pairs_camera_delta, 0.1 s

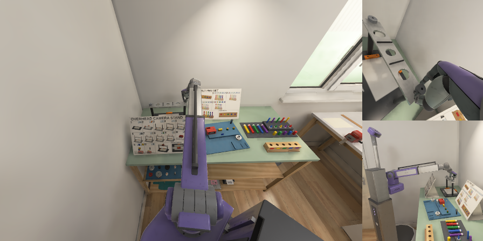R 31 -179 1068, 0 72 69, -48 -60 63, 7, tips 15 27 121, 15 64 122, 7 32 70, -8 28 65, -17 31 56. Base. Head -49 44. Camera 1668, 0 -72 -69

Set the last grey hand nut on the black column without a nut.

position x=+0 y=+3 z=+3 grip=-7 thumb thumb_x=+1 thumb_y=+12 thumb_z=-3 index index_x=+1 index_y=-11 index_z=-2 middle middle_x=+0 middle_y=+0 middle_z=+0 ring ring_x=+0 ring_y=+0 ring_z=-1 little little_x=+1 little_y=+0 little_z=+1 | base forward=+0 left=+0 turn_left=+0.0
